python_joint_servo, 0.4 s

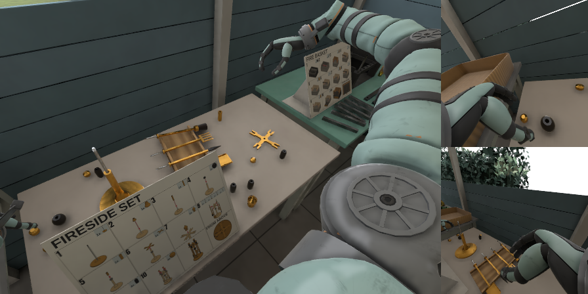R joints 78 96 -90 52 -42 93 118, 458 -545 412, -11 63 -77, 99 17 0, 29, tips 12 18 104, 17 61 105, 3 60 105. L joints 38 36 -40 87 35 -75 114, 593 196 131, 25 -35 -90, -80 -60 1, 59, tips 13 -4 105, 18 -75 106, 3 -75 105. Torso joints 289. Base. Head -39 44. Camera 97 -53 700, 51 -45 -73, -63 -78 5
right.servo_j([1.354, 1.668, -1.568, 0.899, -0.735, 1.621, 2.054])
right.gripper.move(0.029)
right.move_thumb(0.012, 0.018, 0.104)
right.move_index(0.017, 0.061, 0.105)
right.move_middle(0.003, 0.060, 0.105)
left.servo_j([0.672, 0.623, -0.693, 1.517, 0.612, -1.306, 1.996])
left.gripper.move(0.059)
left.move_thumb(0.013, -0.004, 0.105)
left.move_index(0.018, -0.075, 0.106)
left.move_middle(0.003, -0.075, 0.105)
torso.move(0.289)
base.move(0.000, 0.000, 0.000)
head.move(-0.679, 0.760)

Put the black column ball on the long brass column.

right.servo_j([1.352, 1.668, -1.568, 0.899, -0.732, 1.620, 2.052])
right.gripper.move(0.030)
right.move_index(0.017, 0.060, 0.105)
left.servo_j([0.727, 0.484, -0.776, 1.240, 0.454, -1.133, 2.011])
left.move_thumb(0.013, -0.003, 0.105)
left.move_middle(0.003, -0.076, 0.105)
base.move(0.000, 0.000, -0.001)
